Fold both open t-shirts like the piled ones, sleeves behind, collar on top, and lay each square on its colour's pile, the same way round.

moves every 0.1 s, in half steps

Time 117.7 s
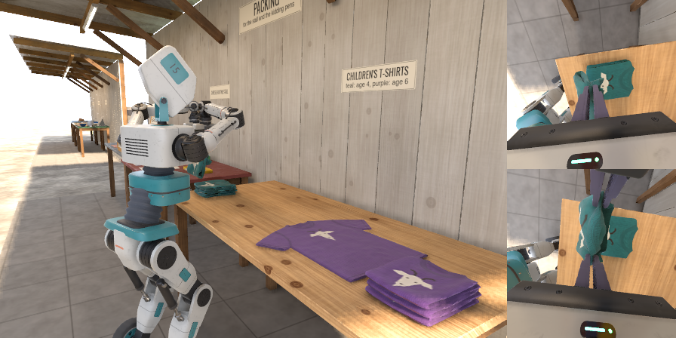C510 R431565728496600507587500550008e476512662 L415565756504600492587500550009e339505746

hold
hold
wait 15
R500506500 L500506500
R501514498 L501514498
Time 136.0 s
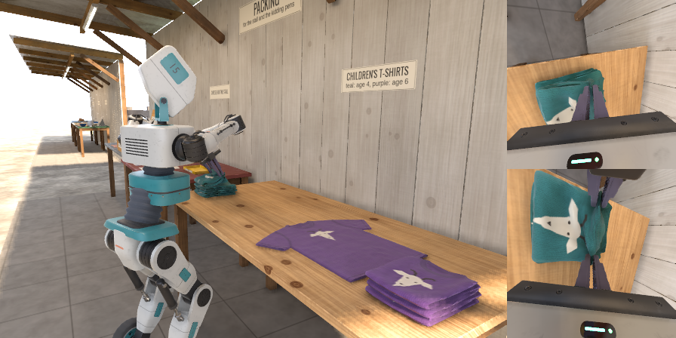C510 R452595739543583535574445540007e476519665 L436595767551583521571445544009e329521750

R496488499508502486500 L498488499508500486500
R498488499508502486500 L498488499508500486500
R499488497508500486500 L496490499507500488500e472504494
R497488497508500486500 L496490499507500488500
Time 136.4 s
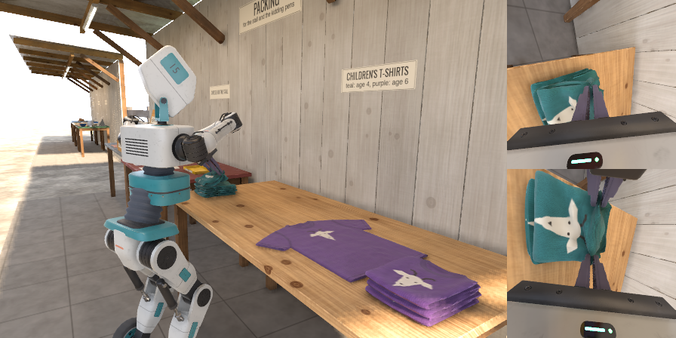C510 R452592738552576539567435535007e472517667 L436593766560576525565436540009e323523749

R496488499507502488500 L499488497508500486500
R498492499506502489500 L499490497506500489500
R498496499505500493500 L498494499503500493500
hold
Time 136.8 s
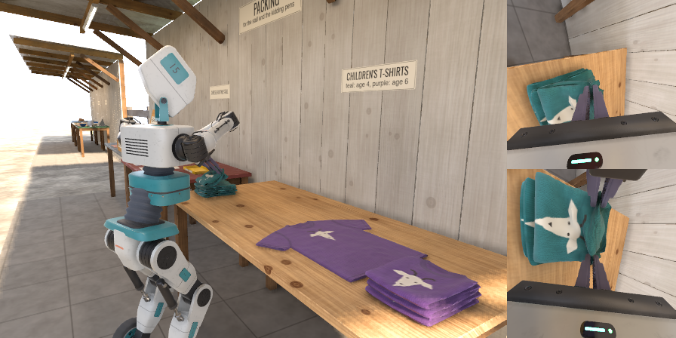C510 R451591738557570542563430532007e469516668 L435591766565571528560430538009e319525748

R500498500 L500498500501500498500
hold
hold
hold
R504504501501500498500 L503504503501500498500
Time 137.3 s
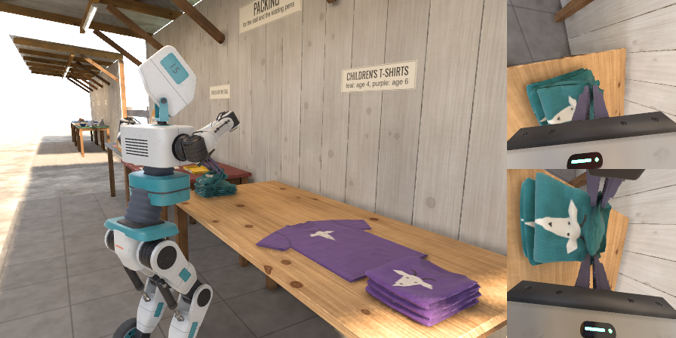C510 R451591738557571542563430532007e469516668 L435591766565571528560430538009e318526748

R507506503501502496500 L507508505503498497500
R511510506502502494500 L511510506504498495500
R512514507502500494500 L512514507502500494500
R511518506502500494500 L512516507502500494500
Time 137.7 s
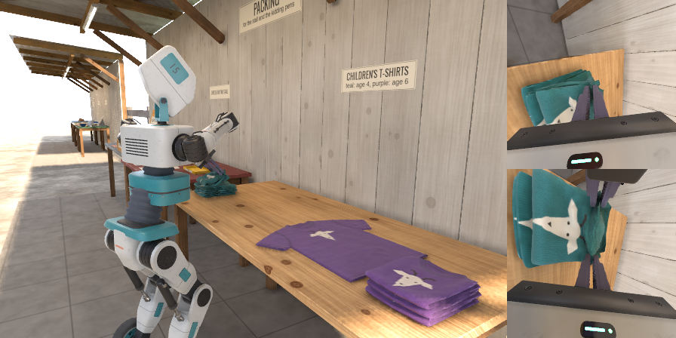C510 R453593739560568543561427531007e468517669 L438593767567568530558427537009e320527749

R509518505 L509518505e502524505
R506518502 L503518503
R502518501 L501518503
R500520500 L500520500
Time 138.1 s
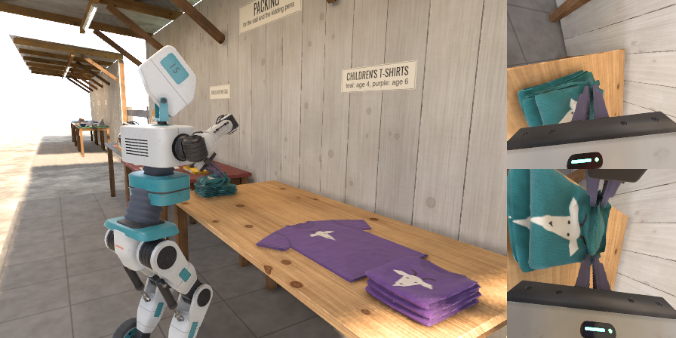C510 R455597740561567543560426530007e468520670 L439597768568567530557426537009e321531750

R498522499499500502500 L498520499499500502500
R496520499499500504500 L496520499499500504500
R495520496498498506500 L495520496498500506500
R495516496 L495518496498500506500
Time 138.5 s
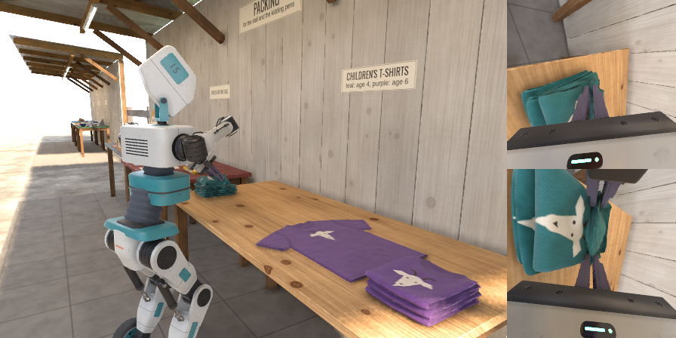C510 R454602740559569542562428531007e468522670 L438601768566569530558428537009e322533750

R496512499497500503500 L494512498
L496508499497500501500
R498502499
L500502500
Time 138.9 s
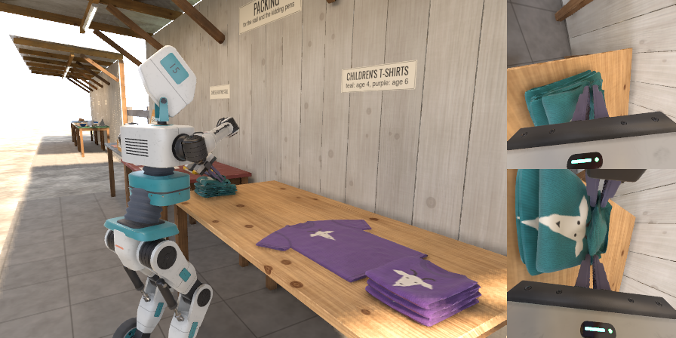C510 R454603739558570542563429532007e468523670 L438603767565570529559429538009e322533750

hold
hold
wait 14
R500502500498500506500 L499502502498502506500
R500502500496500511500 L499502502495502513500e520476503
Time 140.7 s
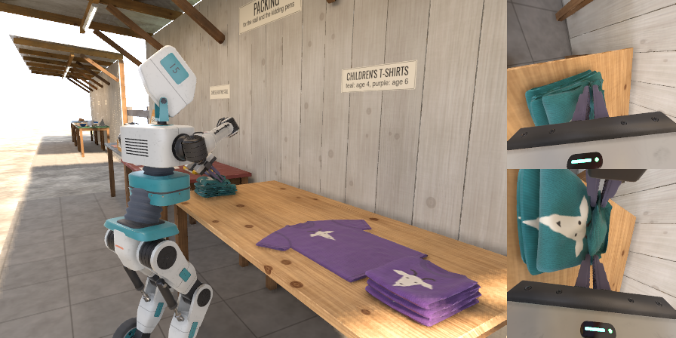C510 R453603739557571541564430533007e469523670 L437603767564571528561430538009e322532750

R502504501491498518500 L500502500491502518500
R501504503487498523500 L499502502489500524500
R500504500484498524500 L499504502486500527500
R500504500483498528500 L497504501485500528500e552468503
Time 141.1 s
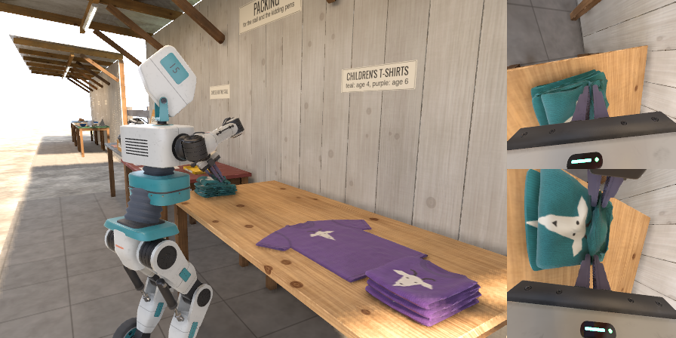C510 R454603739544583535573444539007e475523667 L438603767552583520571445543009e331526752

R499504502485498528500 L498504499485502528500
R500504500485498528500 L500504500484502530500
R500504500483498528500 L500504500484500530500
R500506500483498528500 L500506500485500528500
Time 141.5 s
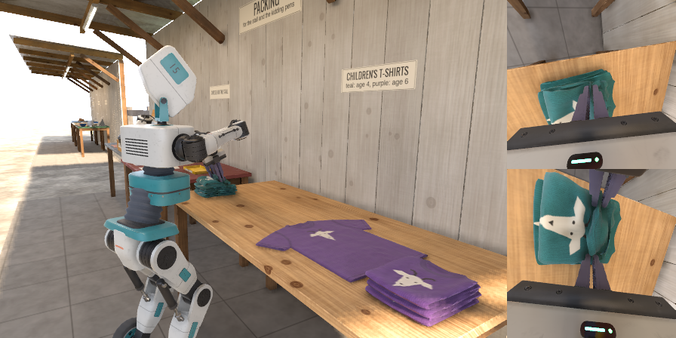C510 R454604739525594525583467545007e482526664 L438604767533594509581467548009e343522752

R500508500483498528500 L498508499485502528500
R500508500483500528500 L498508499485502528500
R501508498484500524500 L498508499486500525500
R499510497488498521500 L498510499488500521500
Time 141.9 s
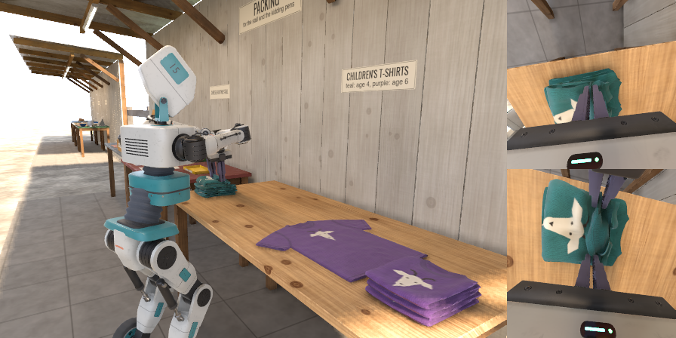C510 R454604740505599513587489549007e484531663 L438604767514599498586489549009e357522751

R499510497489498517500 L497510501491500518500
R501510498491500512500 L497510501494500515500
hold
R499508497497500501500 L497508501499500504500
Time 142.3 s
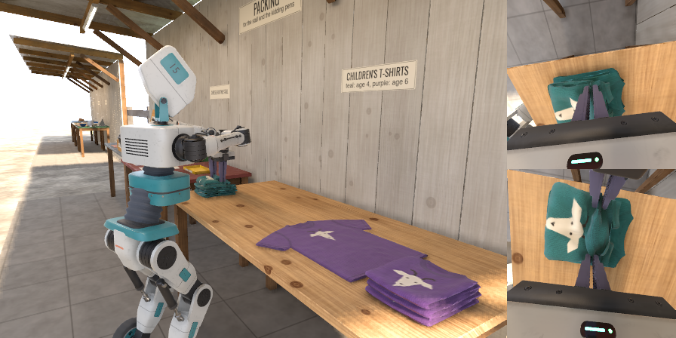C510 R453604740495600509587500549007e484534664 L438604767505600493587499549009e364523750

hold
hold
hold
L497510503
hold
R501506498 L497510501
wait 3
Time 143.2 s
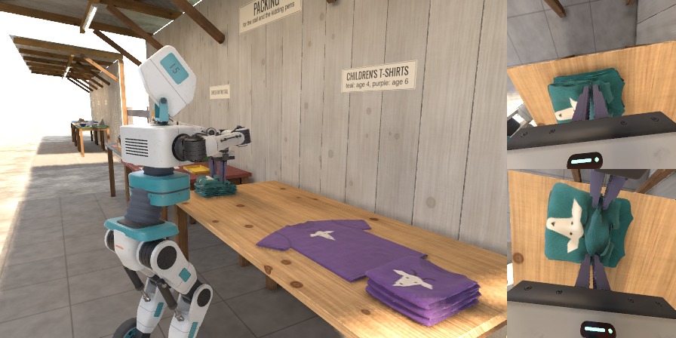C510 R453604740495599509587500549007e484534664 L438604767505600492587500549009e364524750

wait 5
R500500500500500500500 L500502500500500500500
hold
R500504500 L499504502
hold
hold
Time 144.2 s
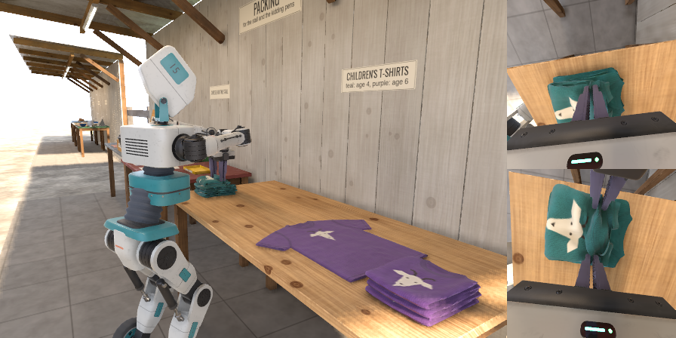C510 R454604740495599509587500549007e484534663 L438604767505600492587500549009e364523750

hold
R500500500500500500500 L500500500500500500500
hold
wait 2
R500504500498500499540 L499504502500500500540
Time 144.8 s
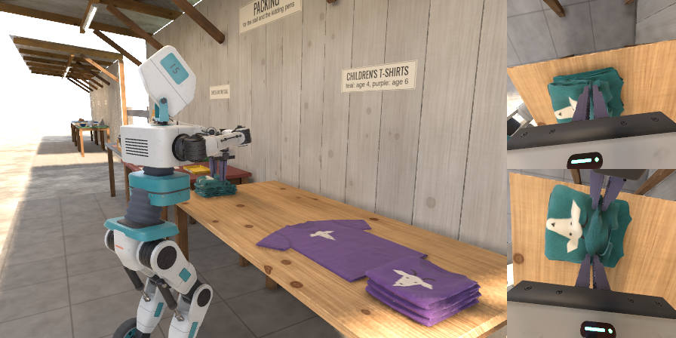C510 R454603740495599510587500549007e484533663 L438603767505600492587499549008e364523750

R500504500500500500540 L499504502500500500540
R500502500500500500540 L499502502500500500540
R500502500500500500540 L500502500500500500534
R500502500500500500523
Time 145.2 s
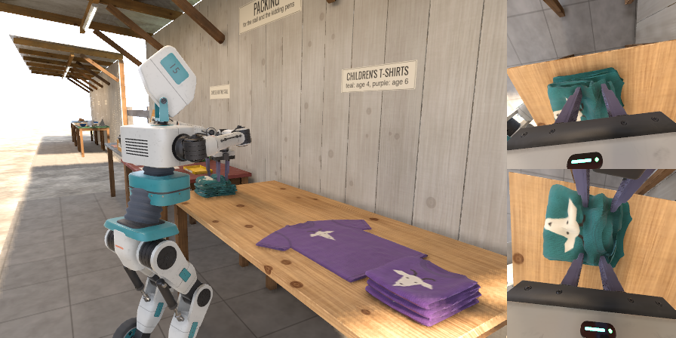C510 R453604740495599510587500549047e484534663 L438604767505600492587499548050e364524750

hold
hold
hold
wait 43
R504504501498500499500 L501504503501500503500
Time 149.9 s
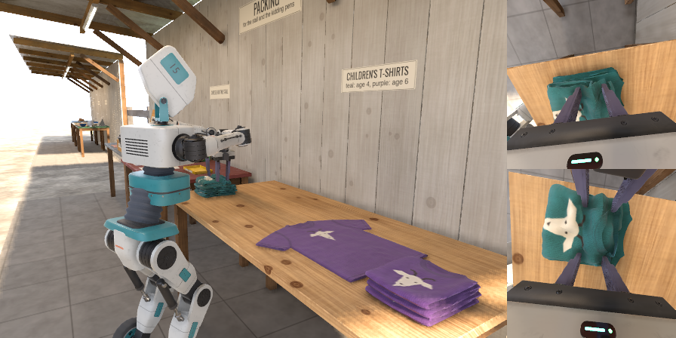C510 R454604740495599510587500549050e484534663 L438604767505600492587499549050e364524750

R510508502496500499500 L504512506501498503500
R512508502 L510512508
R512504507498500499500 L512506509
R514500508 L512502507
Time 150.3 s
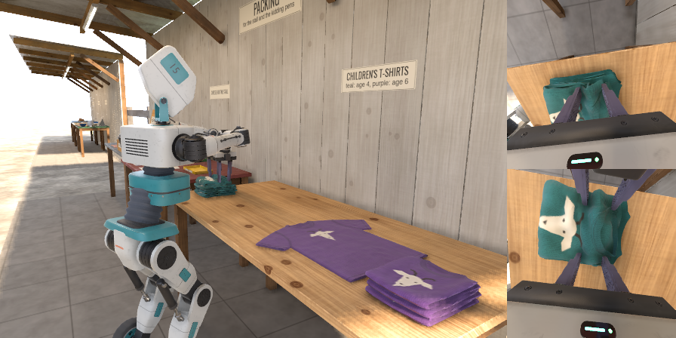C510 R456605741495600507587500550050e483534664 L440606769504600492587500549051e367525750

R514500508 L514500508
R511500506 L511500506
hold
hold
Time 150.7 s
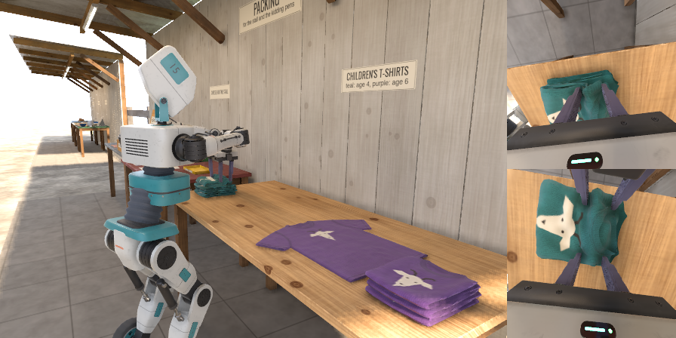C510 R458605742495600507587500549050e482535665 L442606770504600492587500549051e370526749

hold
hold
R502500501 L502498501
R502494501 L502492501
R503486499 L501486503
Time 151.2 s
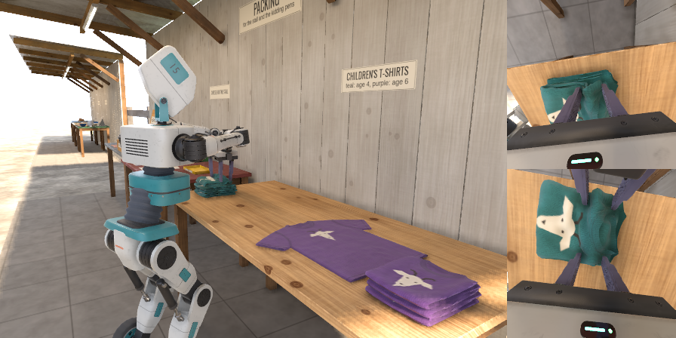C510 R458604742496600508587500549050e482534665 L442604770504600492587500549051e370525749

R503476497 L500478504
R503470497 L500470504
R504468495 L499466504
R505468491 L496468505502498501500
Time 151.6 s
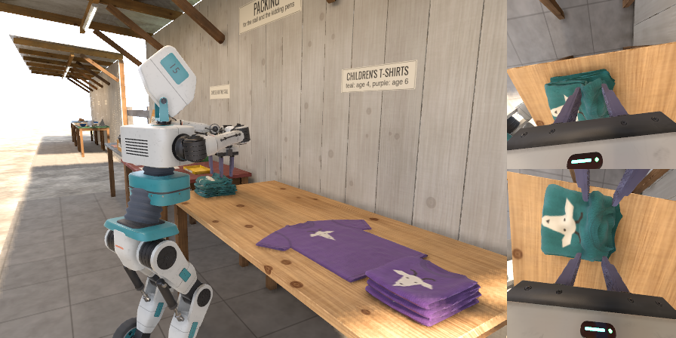C510 R459597741496600508587500549050e483531664 L442598771504600492587500549050e370523748

R504468489 L493468508
R502468488 L492468510
R502470484498500499500 L490470509501500503500
R503472480496500499500 L486470508
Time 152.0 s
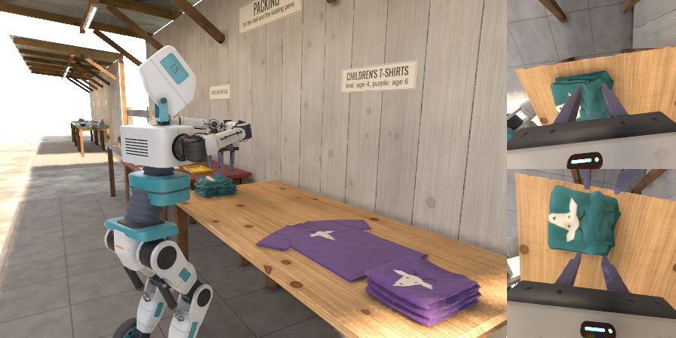C510 R460591738496600507587500549050e485527662 L440591773503600494587500550050e369520748

R501474479 L485470507504500501500
R501476479496500499500 L485474507
R500482483 L487480506502500501500
R501488487 L492488505
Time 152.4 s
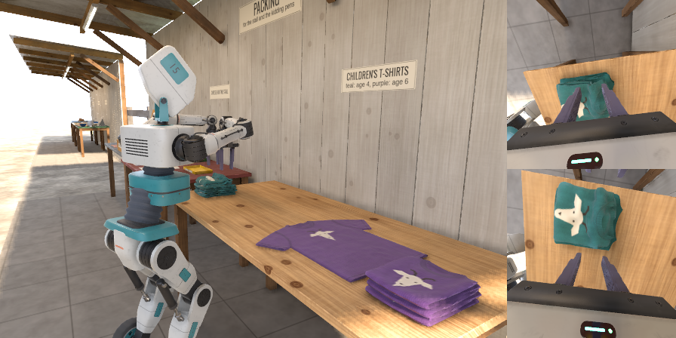C510 R460586734497600505587500549050e487524659 L437586774503600495587500550050e366517748

R500494494
L499498502
L500500500
hold
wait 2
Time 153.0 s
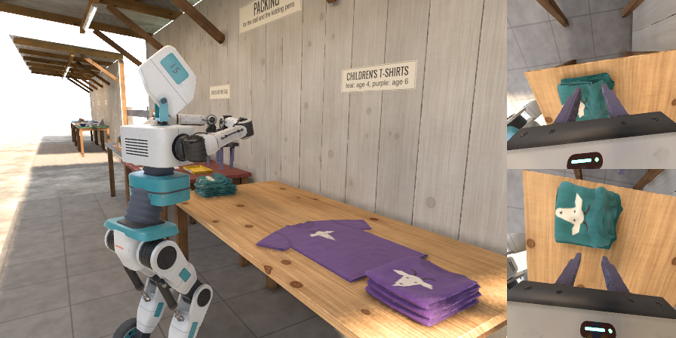C510 R460585733497600505587500549050e487524659 L437585774503600495587500550050e366517748

R499504504500500500508 L501504496499500502508
R496510509 L505510493
R495516518 L508516490498500499500
R492520521502498501500 L509522486
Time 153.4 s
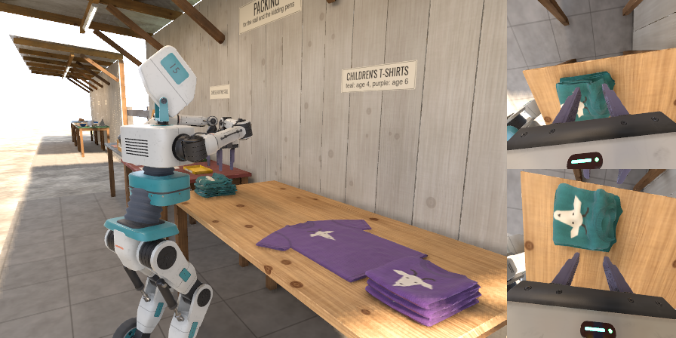C510 R459588736497600505587500550058e485525661 L438588773503600495587500550059e367517748

R492524521 L509526486498500499500
R493526519504500501500 L511526487496502499500
R495528518 L509528488
R495528513 L506528489
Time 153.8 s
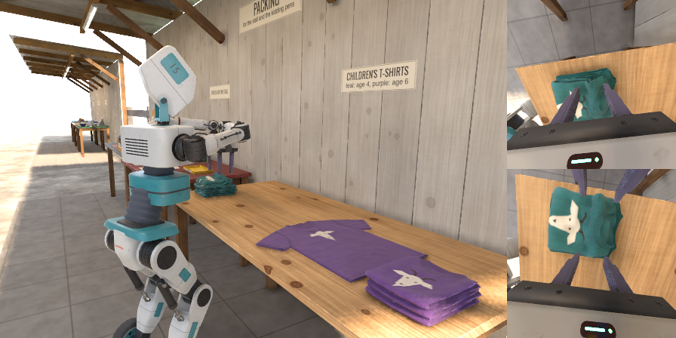C510 R458594740496600507587500550058e483528663 L440594770503600493587501549058e368520748

R494530511 L505530493
R497530507 L505530493
R498530506 L502530494
R499530504 L501528496
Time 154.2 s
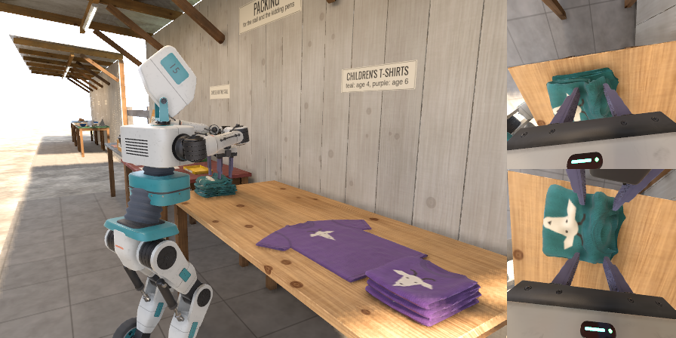C510 R457601741496600507587500550058e482532665 L441601768503600493587501549058e368523749

R499524502 L501524498
R499516502 L501518498
R499510502 L500508500
R500504500
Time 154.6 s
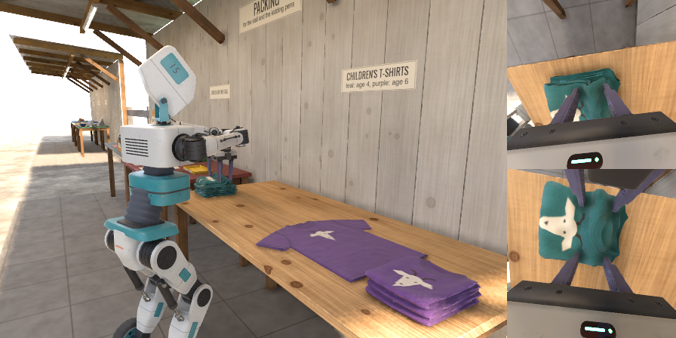C510 R457604742496600507587500550058e482534665 L441604768503600493587501549058e368525749

hold
L500500500
hold
R500504500 L500506500
R500508500 L500512500
R500508500 L500514500
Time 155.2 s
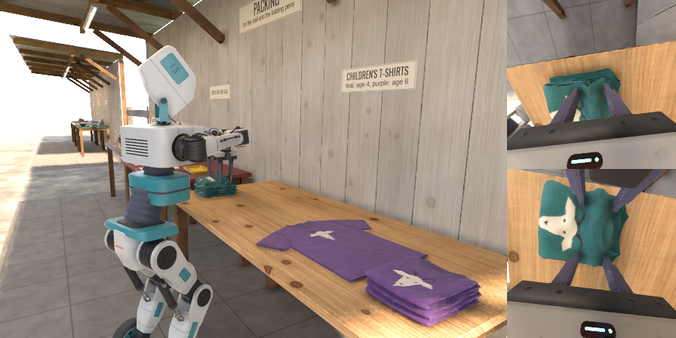C510 R457605741496600507587500550058e482535665 L441605768503600493587501549058e368525749

R500506500 L501514498
L501512498
R500504500 L500510500
L500508500
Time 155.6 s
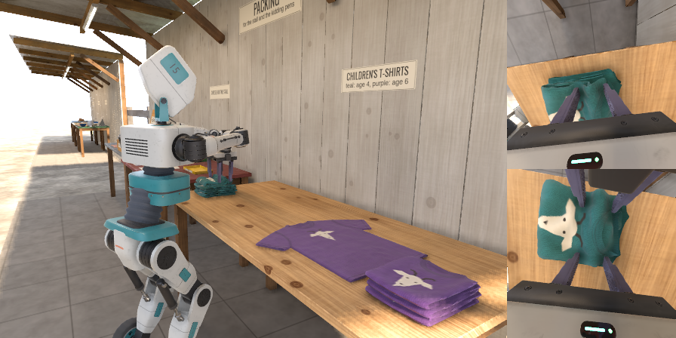C510 R457605741496600507587500550058e482535665 L441607768503600493587501549058e369526749

R500504500
hold
R500504500 L500508500
R499504502
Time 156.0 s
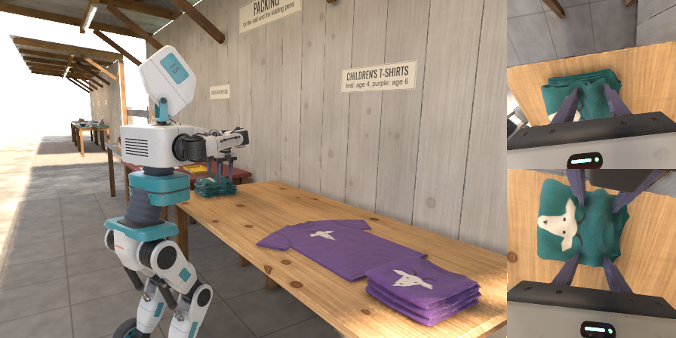C510 R457606741496600507587500550058e482535665 L441607768503600493587501549058e369526749

R499504502
R500504500
R500504500
L500508500
R499504502
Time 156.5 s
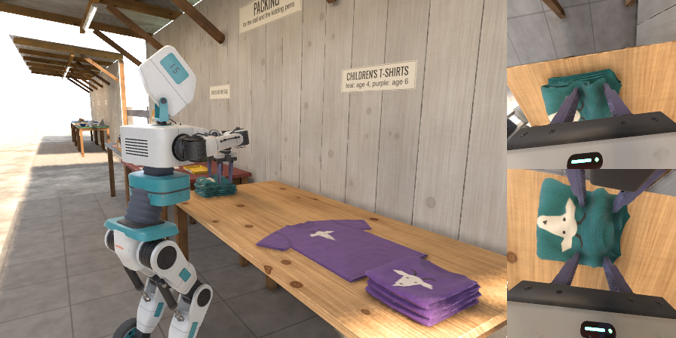C510 R457606741496600507587500550058e482536665 L441607768503600493587501549058e369526749

R499506502
hold
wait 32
L500502500
hold
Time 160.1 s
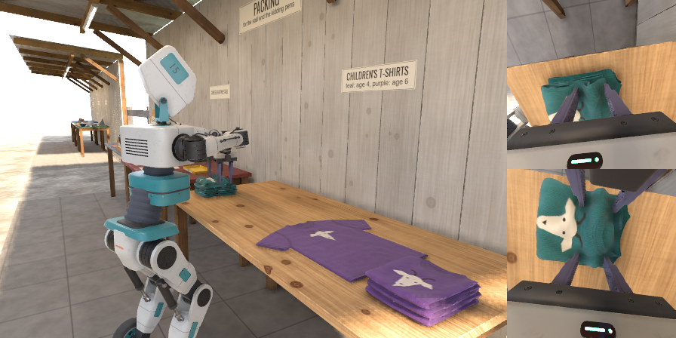C510 R457607742496600507587500550058e482536665 L441607768503600493587501549058e369526749

hold
hold
L500500500
hold
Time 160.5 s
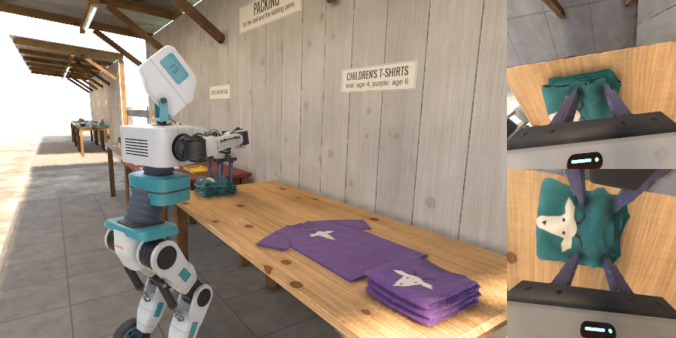C510 R457607742496600507587500550058e482536665 L441606768503600493587501549059e369526749

hold
hold
R500502500500500500524 L500504500500500500529
hold
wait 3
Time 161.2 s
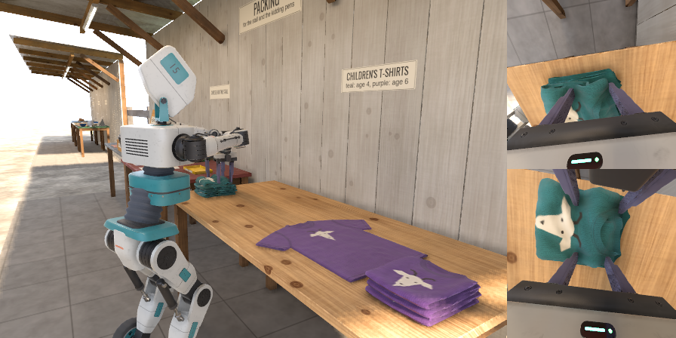C510 R457607742496600507587500550077e482536665 L441607768503600493587501549087e369526749

hold
L500500500
hold
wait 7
R500490500 L500500500
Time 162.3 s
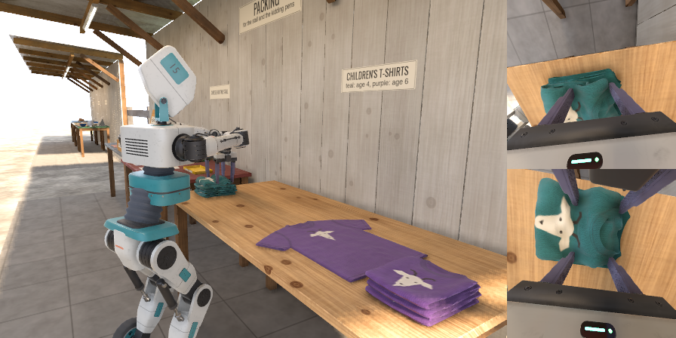C510 R457607742496600507587500550082e482536665 L441607768503600493587501549087e369526749

R501478498 L500496500501500498500
R501466496 L497486501
R505460493499500497500 L497476503
R506462489 L499470504
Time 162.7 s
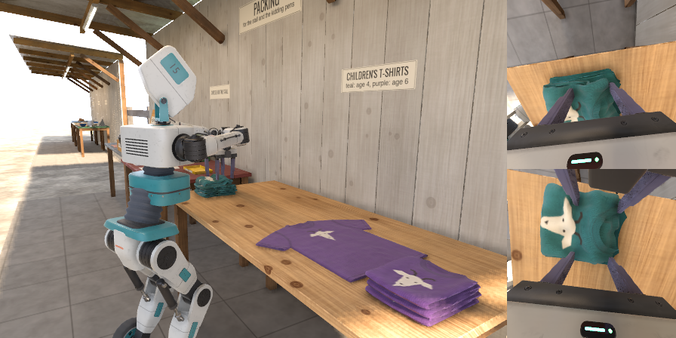C510 R457600741497600507587500550082e482532664 L441604768504600493587500549087e368525749

R508470486498500499500 L498468506502498501500
R510476478496500499500 L493470506
R511480470 L493474508502500501500
R512482462496500499500 L490476509502500501500
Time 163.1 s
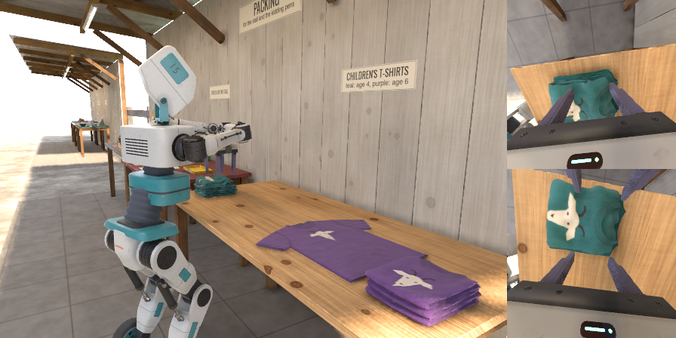C510 R459594736498600505587499550082e486529661 L440597770504600494587500550087e367522749

R515484454496500499500 L486476510504500501500
R517486449496500499500 L481476512504500501500
R519488443496500499500 L478478513503500503500
R520494441496500499500 L479482511505500504500
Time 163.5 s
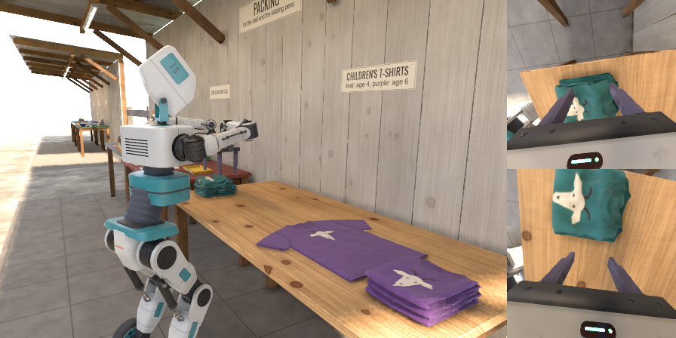C510 R463591725499600503587499550082e494526654 L436592772502600497587500550087e364519749

R517496444496500499500 L481486510
R513498454496500499500 L484490509504500501500
R510500468496500499500 L488494508
R506500483 L494496504
